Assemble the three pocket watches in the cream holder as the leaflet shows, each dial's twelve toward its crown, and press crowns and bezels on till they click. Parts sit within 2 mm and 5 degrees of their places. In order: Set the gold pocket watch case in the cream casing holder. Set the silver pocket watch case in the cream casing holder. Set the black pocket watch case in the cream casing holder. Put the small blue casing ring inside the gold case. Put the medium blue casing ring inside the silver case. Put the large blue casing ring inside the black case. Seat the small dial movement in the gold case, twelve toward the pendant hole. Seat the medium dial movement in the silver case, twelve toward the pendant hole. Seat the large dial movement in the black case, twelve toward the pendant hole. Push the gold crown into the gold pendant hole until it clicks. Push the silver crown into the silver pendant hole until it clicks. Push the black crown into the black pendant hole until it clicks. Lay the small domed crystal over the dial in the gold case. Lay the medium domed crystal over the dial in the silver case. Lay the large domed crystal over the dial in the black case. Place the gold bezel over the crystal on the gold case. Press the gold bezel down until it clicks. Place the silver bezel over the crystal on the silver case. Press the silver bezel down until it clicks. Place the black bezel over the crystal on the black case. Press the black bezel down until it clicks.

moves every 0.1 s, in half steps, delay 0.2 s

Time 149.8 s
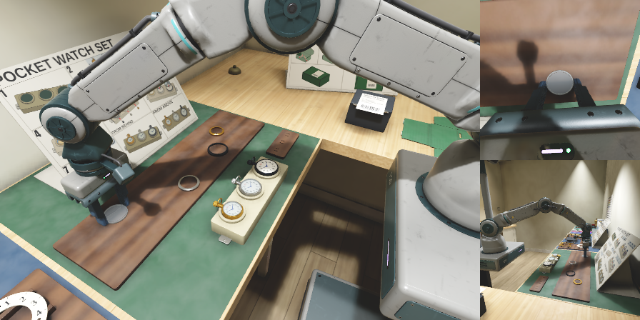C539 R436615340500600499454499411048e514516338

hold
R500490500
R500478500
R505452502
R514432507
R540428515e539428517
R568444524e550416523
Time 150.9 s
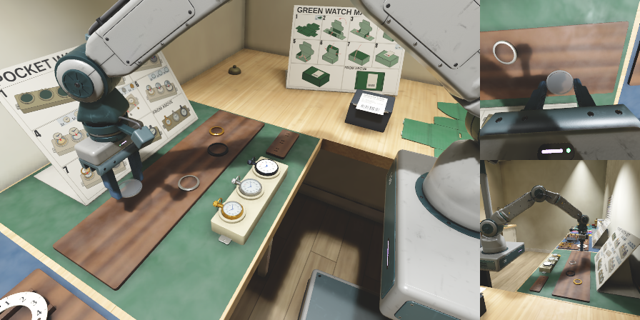C539 R448599344499600499454499411048e525497341

R606500539
R606500539
R605500538499502498500
R605500538
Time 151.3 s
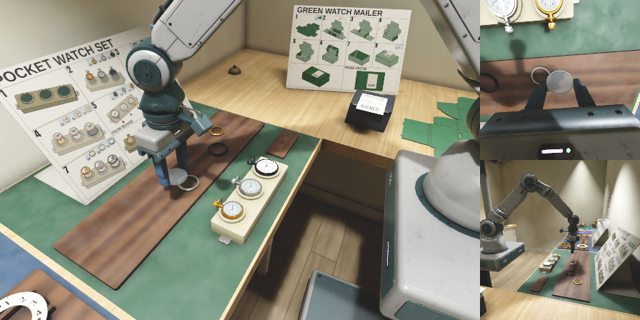C539 R470599352499600499453499412048e537484345

R605500538
R606500539
R606500539
R601500537
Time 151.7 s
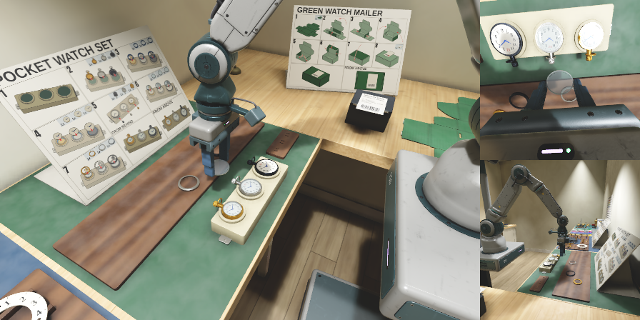C539 R489599359499600499452499412048e549475348

R587502533502502499500
R568506524
R540514515
R516520506
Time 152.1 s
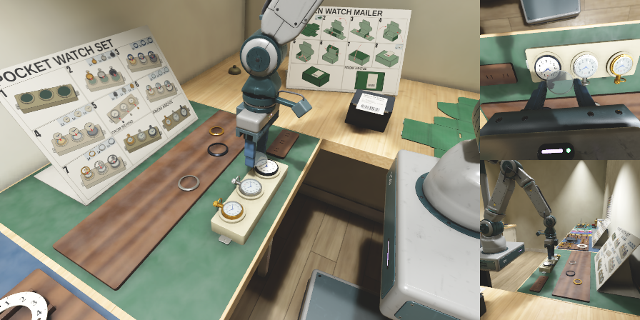C539 R512599368499600499452499412048e561469351

R503518501499500498500
R500512500
hold
hold
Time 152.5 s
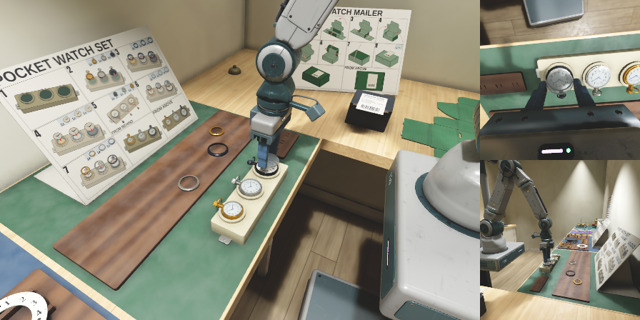C539 R518603369500600499452499413048e561469352

hold
R498506501
R496514502
R496518502
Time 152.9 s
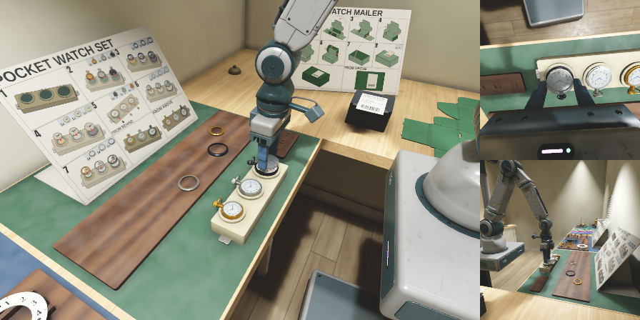C539 R518603369500600499451499413048e560469352

R498514501
R500508500
R500506500
hold
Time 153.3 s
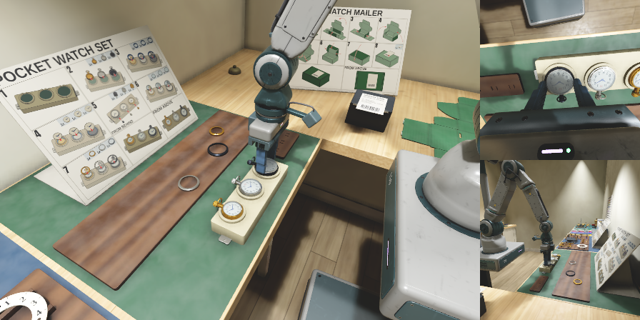C539 R517606370500600499451499413048e558471354

R500500500500500500507
hold
hold
hold
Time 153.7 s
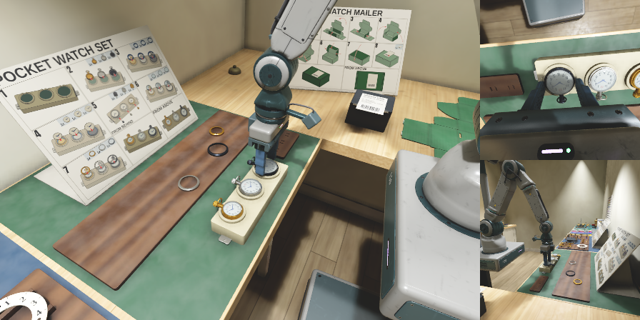C539 R517607370500600499451499413055e557472354

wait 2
R500494500
R500486500
R498472505
R492462512
R475466536
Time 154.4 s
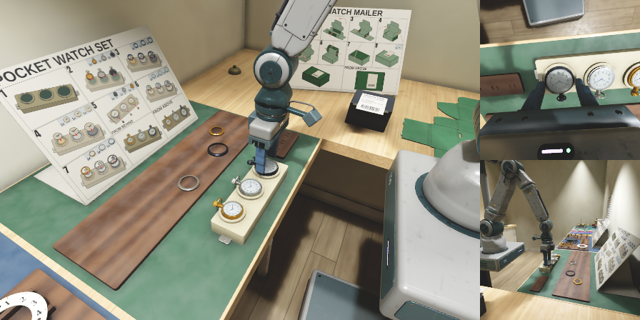C539 R517605370500600499451499413055e558471353

R458478561
R443492583
R438498594
R435500598
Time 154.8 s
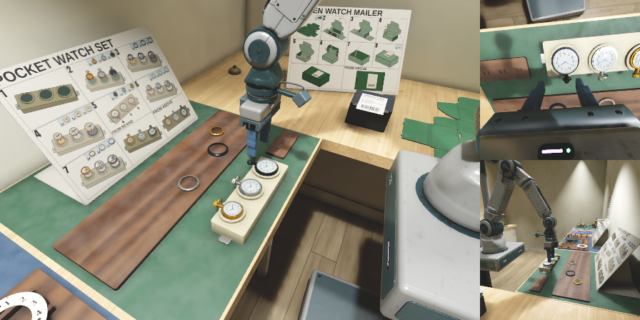C539 R511599379500600499451499413055e560470355

R433500599501498502500
R432500597
R433502594
R439506587
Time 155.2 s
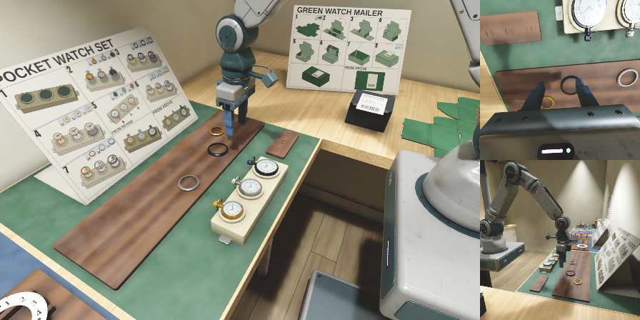C539 R497599399500600499452499412055e554478365

R449514576
R468526550
R485536525
R494532505
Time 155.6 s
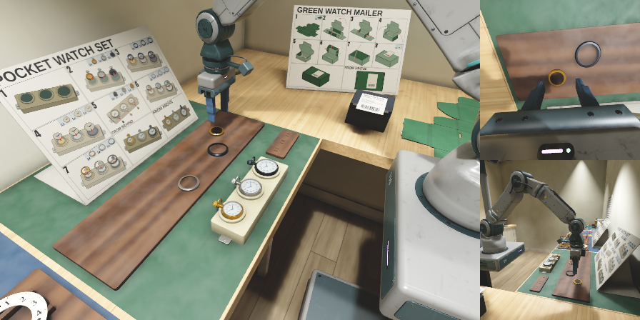C539 R486601416500600499452499412055e546490375

R498520501
R500510500
hold
hold
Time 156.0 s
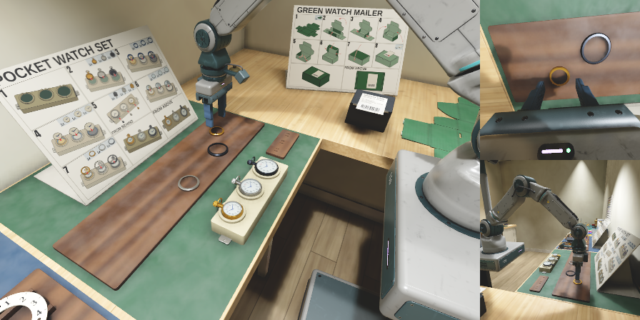C539 R485607418499600499452499412055e543495378

hold
R502510499
R502522499500498500500
R502534499
R500536500
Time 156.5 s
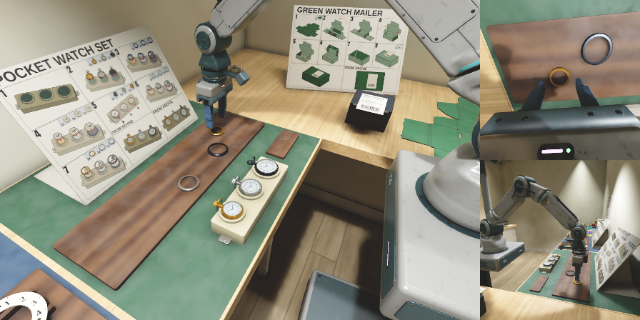C539 R485607418499600499452499412055e543496378

R500530500
R500518500
R500510500
hold
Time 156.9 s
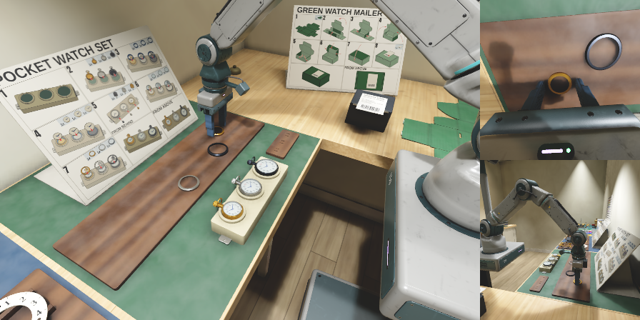C539 R485614418499600499453499412055e541499380

hold
R500500500499500498485
hold
R500500500500500500500
